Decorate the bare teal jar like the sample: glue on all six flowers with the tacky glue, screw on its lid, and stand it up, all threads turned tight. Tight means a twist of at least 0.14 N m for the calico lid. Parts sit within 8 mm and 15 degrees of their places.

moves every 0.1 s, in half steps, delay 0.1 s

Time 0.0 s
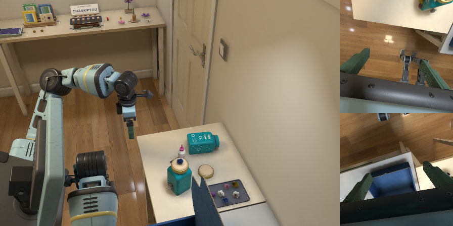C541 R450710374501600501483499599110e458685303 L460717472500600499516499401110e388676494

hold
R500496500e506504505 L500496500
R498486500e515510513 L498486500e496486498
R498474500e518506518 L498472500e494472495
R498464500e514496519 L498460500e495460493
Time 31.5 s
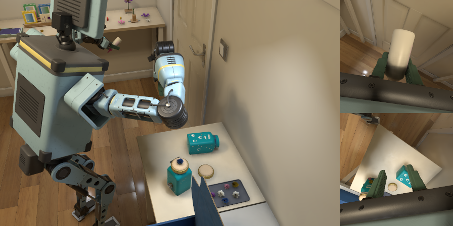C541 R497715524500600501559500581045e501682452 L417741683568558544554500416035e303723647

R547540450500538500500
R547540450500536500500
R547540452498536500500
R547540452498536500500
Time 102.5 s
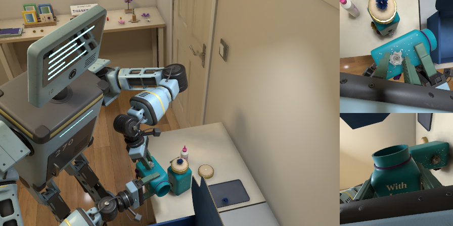C541 R490746429582500557500600499080e385743349 L479736439534594496490500400029e505678505

L500502500502500500511
hold
hold
hold
L500484500498498500500
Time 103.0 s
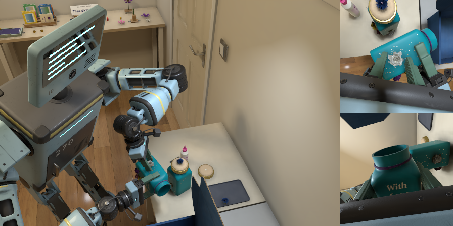C541 R490745429582500557500600500080e385743349 L479736439534594497490500400040e505678505

L502454500498496500500
L510428499494488503500e494458520
L520416498488478505500
R500500500481500488500 L528414497483470507500
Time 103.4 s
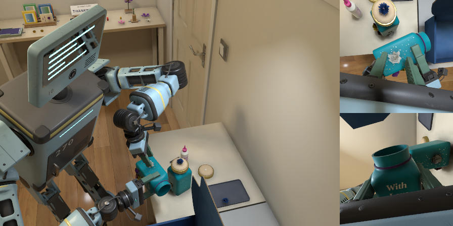C541 R490745429582500557500600500080e385743350 L482722439532594495500495400040e504671509

R500500500447500463500 L532422497483468509500
R500498498424500447500 L539430495483468509500
R500498500419500442500e518472484 L541438496483468507500
R500498500419500440500 L545446496485468507500
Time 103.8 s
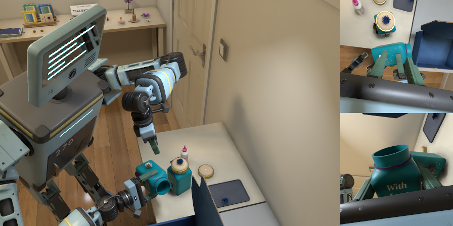C541 R490745429582500557528587459080e388738347 L489708438528595491522484404040e503667515

R500500500419498440500 L547454494485468509500
R500498500419498442500 L549464494485468509500
R500498500417500442500e532442483 L553474495485466509500e499494514
R500498500436500456500 L555482495485466509500
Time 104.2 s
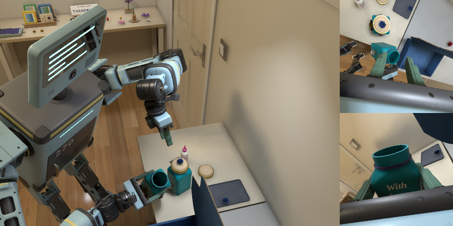C541 R490746429582500557555526421080e393729344 L499699437525596487546477414040e503666518

R500498500470500479500 L557490493485468511500
L557504493487468511500
L559512493487468511500
L561522493487468511500
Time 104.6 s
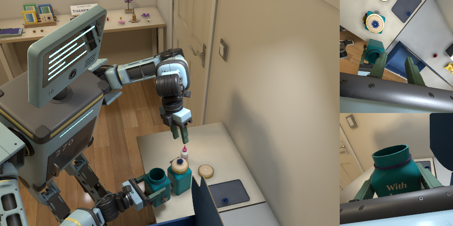C541 R490746429582500557557500418080e394726343 L512698435520596483568473431040e504668519

L561532493487468511500
L561544493487468511500
L563554494489466511500e508532501
L563566494489468513500e508534499
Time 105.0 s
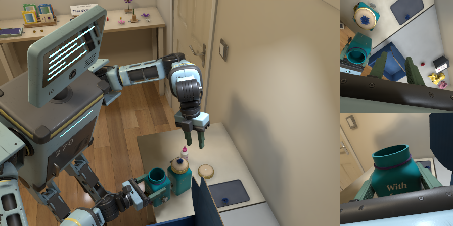C541 R490746429582500557557500418080e394727343 L525706433516596478585475453040e506675519

L563576494489468513500e508540497
L561582495491468511500e506544497
L555586495491472511500e504544496
L551592495491474511500
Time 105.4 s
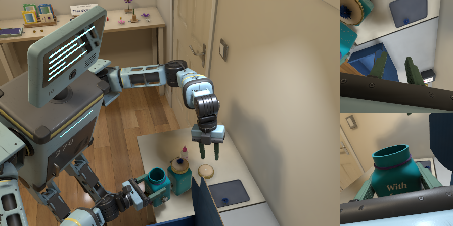C541 R490745429582500557557500418080e394726343 L539722431513596474595481477040e507684518

L549596496491474511500
L543594496493476509500
L541596496493478509500
L539596495493478509500
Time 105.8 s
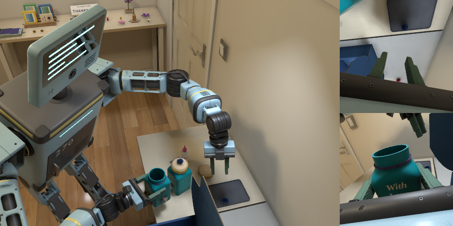C541 R490746429582500557557501418080e394726343 L550746430509595470600490498040e507696514

L536598497495478510500e495544471
L532600497495480510500
L530598497495482510500
L522576500495486506500
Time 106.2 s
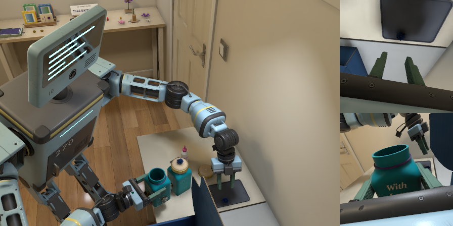C541 R490746429582500557557501418080e394727343 L558768429506594467599499514040e505707506

L510536501498494502500
hold
hold
hold
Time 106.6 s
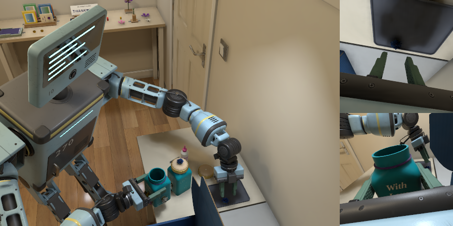C541 R490745429582500557557501418080e394727343 L559772429506594466599500517040e505710504

hold
hold
R500498502
hold
hold
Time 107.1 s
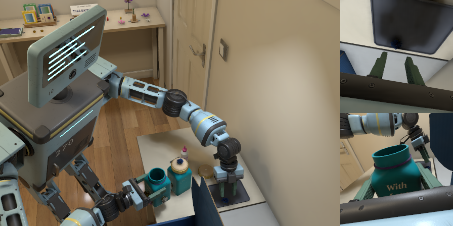C541 R490746429582500557557501418080e394726343 L559772429506594466599500517040e505710504

hold
L496522504500500500503
L493544505
L493550505
L496540504
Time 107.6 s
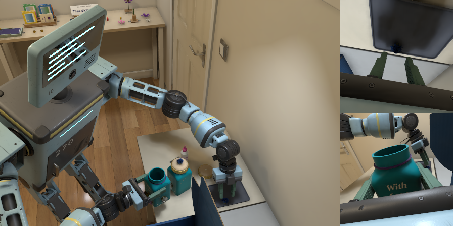C541 R490746429582500557557501418080e394726343 L558779430506594466599500516040e504713505

L498530502
L498522502
hold
hold
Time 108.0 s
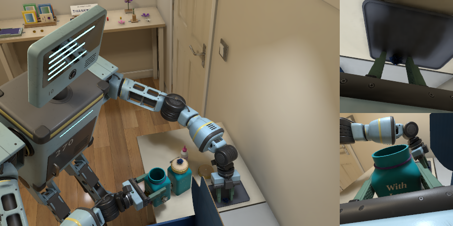C541 R490745429582500557557501418080e394726343 L558784430506594466599500517043e503716504

L500500500
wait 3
L500500500500500500482
hold
hold
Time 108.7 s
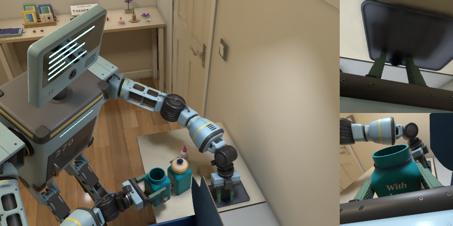C541 R490745429582500557557501418080e394726343 L558784430506594466599500517036e503716504

hold
L500482502
L498452504500502500500e512470519
L495426516500508500497
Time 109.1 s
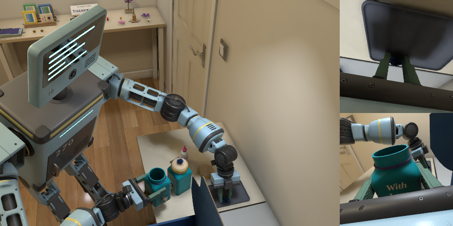C541 R490746429582500557557501418080e394726343 L558782430506594466599500516027e504713506

L489414533502518500500
L483418553502524500500
L476428568500526502500
L472450584500528502500
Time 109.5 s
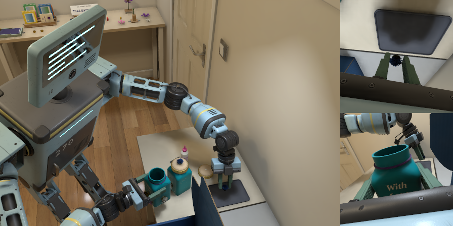C541 R490746429582500557557501418080e394727343 L554763441501594467600499500027e507705521

L469472594500530502500e495482596
L467494597500530502500
L467514595500528502500
R500496500498500498500 L469534594500526502500
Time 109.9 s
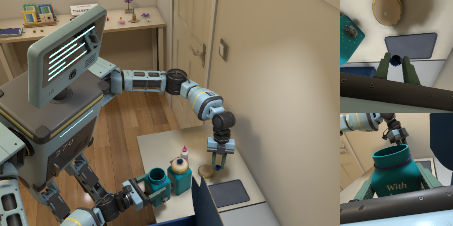C541 R490746429582500557557501418080e394727343 L549760460494594467598500481027e505704542

L472550588498526500500
R500498500500500500500 L478544564498520500500
L489522529
R500500500 L498504504
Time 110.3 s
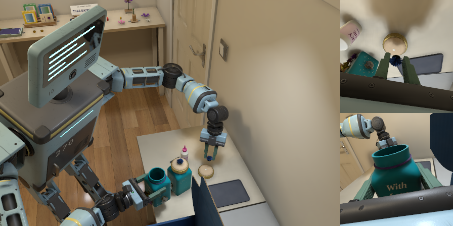C541 R490745429582500557557500418080e394726343 L543769476489594468594500466027e500706553

hold
hold
hold
L496516482
